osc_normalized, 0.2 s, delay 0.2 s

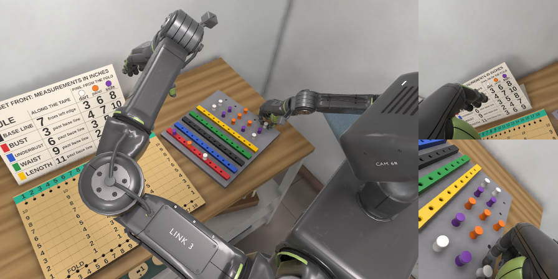R 411 -400 31, 0 0 -100, 100 -2 0, 8, tips 16 30 124, 15 62 126, 6 44 74, -10 40 66, -21 39 60. L 555 3 430, 0 0 -100, -100 0 0, 96, tips 15 12 123, 21 -106 124, 4 -106 125, -13 -107 122, -28 -104 102. Base. Camera 98 374 988, 35 -48 -81, -74 -67 7

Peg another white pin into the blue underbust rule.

[0.003, -0.003, 0.051, 0.000, 0.000, 0.000, 1.00, -0.006, 0.015, 0.000, -0.002, -0.026, -0.005, 0.000, 0.000, 0.000, 0.000, 0.000, 0.000, 0.000, 0.000, 0.000, 0.000, 0.000, 0.000, 0.000, 0.000, 0.000, -1.00, 0.000, 0.000, 0.000, 0.000, 0.000, 0.000, 0.000, 0.000, 0.000, 0.000, 0.000, 0.000, 0.000, 0.000, 0.000, 0.000, 0.000, 0.000]
